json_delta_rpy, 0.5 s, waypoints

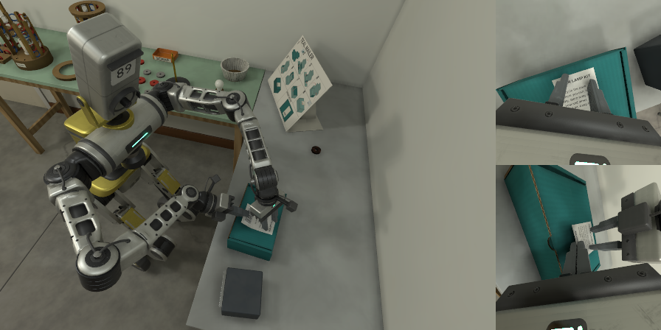R 506 2 96, 78 40 -48, 49 9 87, 0. L 594 16 90, 25 -9 -97, -34 -94 0, 35. Base. Camera 656 -396 907, -23 57 -79, 89 45 7

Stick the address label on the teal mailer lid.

{"right": {"position": {"x": -43.3, "y": -10.6, "z": 21.6}, "rotation": {"roll": 0.0, "pitch": 0.1, "yaw": 0.0}, "grip": 0.13}, "left": {"position": {"x": 0.5, "y": 0.8, "z": -4.6}, "rotation": {"roll": -0.1, "pitch": 0.1, "yaw": 0.5}}, "base": {"forward": 0.1, "left": 0.0, "turn_left": 0.0}}
